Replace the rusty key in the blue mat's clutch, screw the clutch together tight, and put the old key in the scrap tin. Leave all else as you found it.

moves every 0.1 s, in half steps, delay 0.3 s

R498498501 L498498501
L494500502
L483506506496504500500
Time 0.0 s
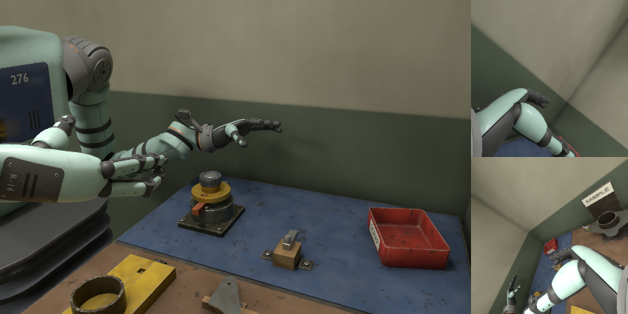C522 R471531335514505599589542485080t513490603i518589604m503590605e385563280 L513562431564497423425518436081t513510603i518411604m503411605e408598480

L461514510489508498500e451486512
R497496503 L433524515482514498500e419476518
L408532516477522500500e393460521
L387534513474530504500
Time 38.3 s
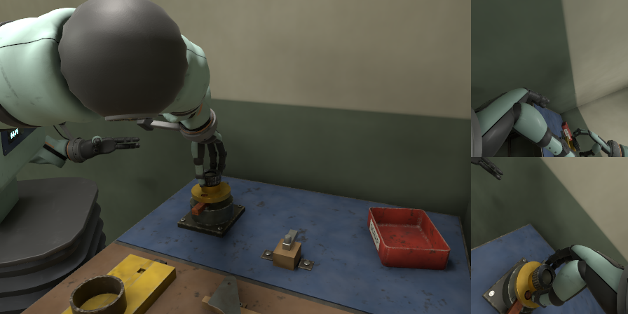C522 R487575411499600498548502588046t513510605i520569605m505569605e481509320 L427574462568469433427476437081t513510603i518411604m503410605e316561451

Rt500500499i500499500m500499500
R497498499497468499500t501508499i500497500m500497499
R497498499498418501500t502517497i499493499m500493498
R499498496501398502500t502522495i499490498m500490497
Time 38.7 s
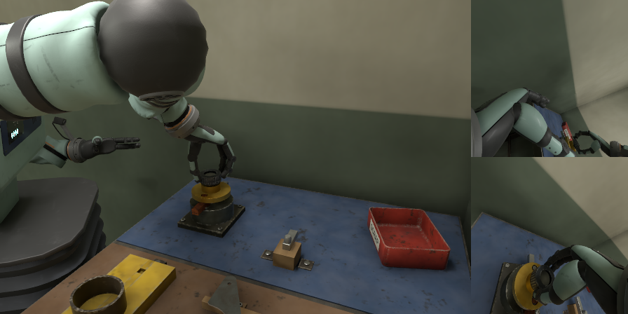C522 R488575412500600501589500545038t512513605i520564605m505564606e484508331 L427574462568469433427475437081t513510603i518411604m503410605e316561450

R499498496500396500500i499490498
R499498498500400500500t501521495i499487498m500488497
R500496500502404499500t500520495e500528487
R500498500503402501500t500519495
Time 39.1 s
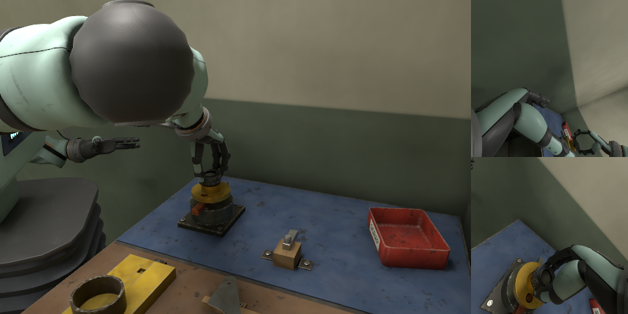C522 R488575412499600499549501587034t513517604i520564605m505564605e482511322 L427574462568469433427476437081t513510603i518411604m503410605e316561451

R500498500501396502500t499518496i498489498m500490497
R498498501501390502500t499515497i498491498m500491498
R497498499501388502500t499513497i498492498m500492498
R497496499501408502500t499507499i500496499m500496499
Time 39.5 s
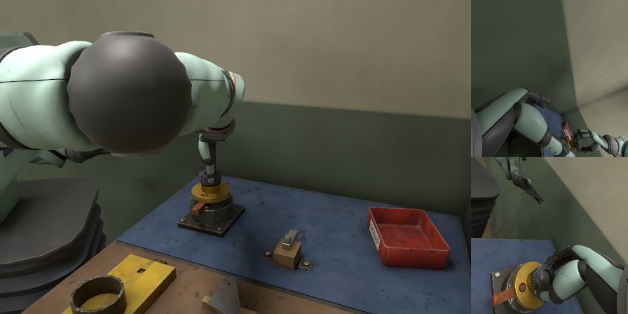C522 R488575412501600499477501597034t514517604i521564606m505563605e482516319 L427574462568469433427476437081t513510603i518411604m503410605e316561451

R498496501501448502500t501501500i501499500m500499500
R497496499500502500500t501500500i501501500m500501500
R497496497500560500500t500499500i500502500m500502500
R499498496500598500500t500499500i500502500m500502500
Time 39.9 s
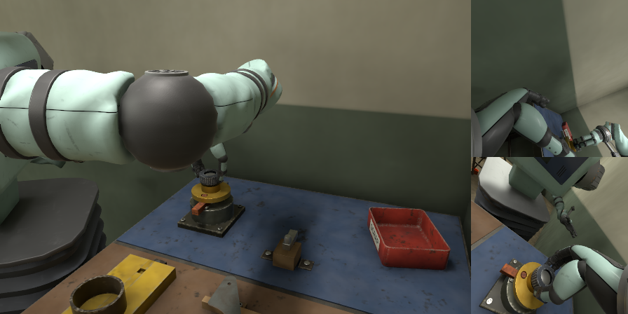C522 R488575412500600500419500559035t513516604i520564605m505563605e485524331 L428574462568469433427475437081t513510603i518411604m503410605e316561451

R499498498499610498500t501498500i500503500m500503500e480456437
R497496499499608498500t500496500i500504500m500504500
R496496501502602499500i499503500
R496496501503598501500i499501500m501501500
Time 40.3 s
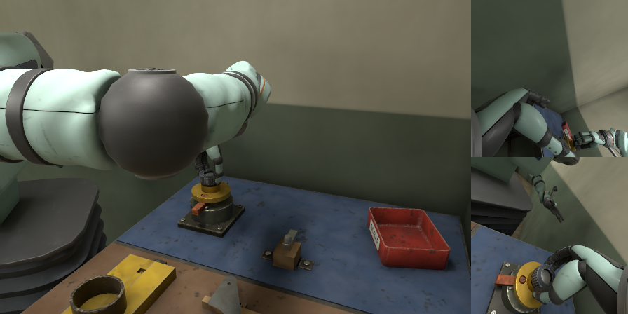C522 R488575412500600499456501590040t513514604i521567605m505566606e484523324 L427574462568469433427476437081t513510603i518411604m503410605e316561450

R496496501503598501500
R498496501502600499500t499503500i500498500m500497500
R501494502501604497500t499505500i500495500m500494500
R501494502501604497500i500495500
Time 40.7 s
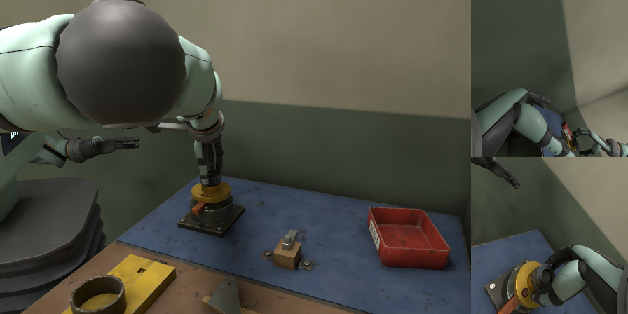C522 R488575411499600498531502595046t513511605i520570605m505569606e481510319 L427574462568469433427476437081t513510603i518411604m503410605e316561450

R501496502501572497500t500505500i500495500m500495500
R498496501499526498500t501502500i500499500m500498499
R497496499497468499500t502511498i499496499m500495498
R497498499498418501500t503519496i499492499m500491497
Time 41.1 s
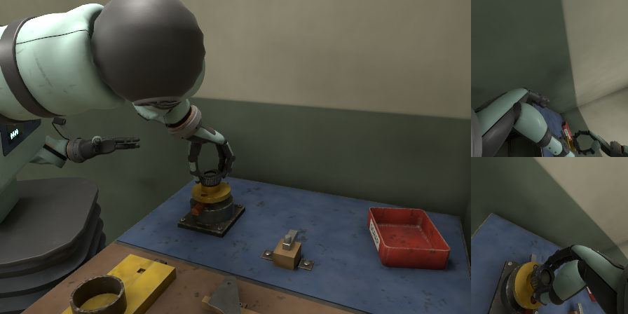C522 R488575412499600501587500550038t512514605i520565605m505565606e484508329 L427574462568469433427476437081t513510603i518411604m503410605e316561451

R499498496500398500500t502522495i499491498m500490497
R499498496500396500500m500490497
R499498498501400502500t499521495i499489498m500488497
R502496499503406501500t499520495m500487497e499522492
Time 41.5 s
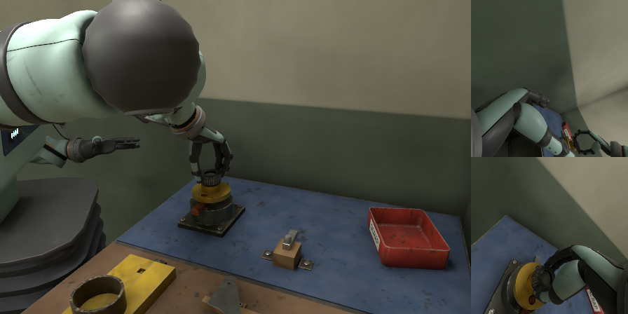C522 R487575412499600499565501576035t514516604i520563605m505563605e483510325 L427574462568469433427476437081t513510603i518411604m503410605e316561451

R502496499502406499500t499519495e507554502
R500498500502398499500t498518495i499490498m499488497
R500498500501392502500t498516496i499491498m499489497
R500496500501388502500t498515497i499492499m500490498
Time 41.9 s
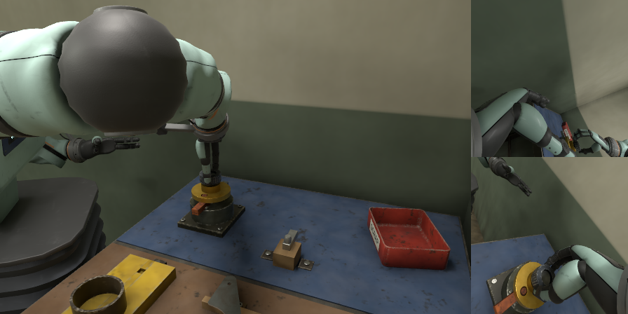C522 R488575412500600499498501600034t514517604i520563605m506564605e481512319 L427574462568469433427476437081t513510603i518411604m503410605e316561451

R498496501501404502500t499509498i499495499m500494498
R498496501501444502500t500502500i500499500m500499500
R498496501500496500500t500499500i500501500m500501500
R497496499500550500500t500499500i500502500m500502500
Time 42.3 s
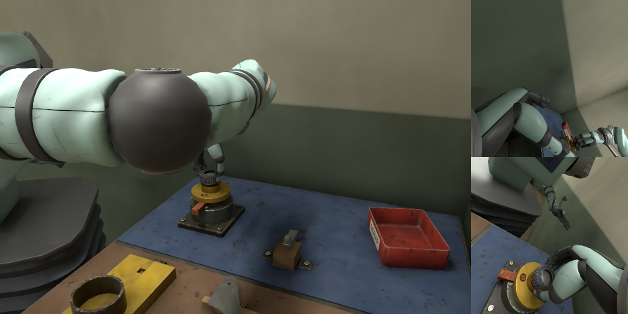C522 R488575412501600500427501568034t514516604i520563605m505564605e485523328 L427574462568469433427475437081t513510603i518411604m503410605e316561451

R499496498500586500500t500499500i500502500m500502500e486478439
R499498498500598500500t500498500i500503500m500503500
R497496499500600500500t500495500i500504500m500504500
R497496499502598499500t499496500m500502500
